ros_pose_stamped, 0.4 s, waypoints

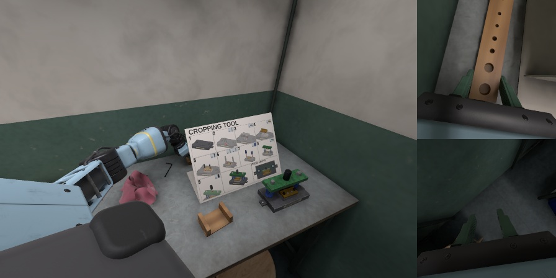R 413 -401 189, 25 -33 -91, -79 -62 1, 42. L 592 584 19, 46 -21 -86, -43 -90 -1, 50. Base. Head 44 32. Camera 167 62 558, 61 59 -53, 70 -72 0
right_pose: {position: {x: 0.4129, y: -0.4007, z: 0.1887}, orientation: {x: 0.879, y: -0.427, z: 0.189, w: 0.095}}
right_gripper: {position: 0.0423}
left_pose: {position: {x: 0.5925, y: 0.5839, z: 0.0194}, orientation: {x: 0.941, y: -0.211, z: 0.259, w: 0.055}}
left_gripper: {position: 0.0498}
base: {forward: 0.0000, left: 0.0000, turn_left: 0.000}
head: {pan: 0.769, tilt: 0.559}

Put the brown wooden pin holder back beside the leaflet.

right_pose: {position: {x: 0.4129, y: -0.4008, z: 0.1886}, orientation: {x: 0.879, y: -0.427, z: 0.189, w: 0.095}}
left_pose: {position: {x: 0.5917, y: 0.5834, z: 0.0182}, orientation: {x: 0.941, y: -0.211, z: 0.258, w: 0.056}}
left_gripper: {position: 0.0691}
